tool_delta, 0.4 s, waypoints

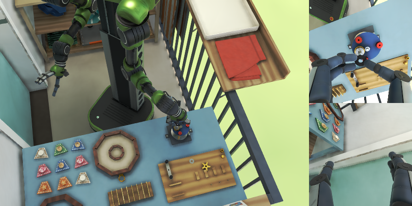R -558 1448 814, -44 15 -89, -30 -95 -1, 126, tips 0 -75 146, 12 74 147, -12 74 147. L 175 1510 631, 5 100 -1, 99 -5 -16, 15, tips 0 16 129, 12 -16 131, -12 -16 131. Base. Camera 1674, 3 89 45, 100 -3 0

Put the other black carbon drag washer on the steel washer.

R500500500t500500500i500500500m500500500 L500499512500502501485t500496498i500503499m500503500 B500500500
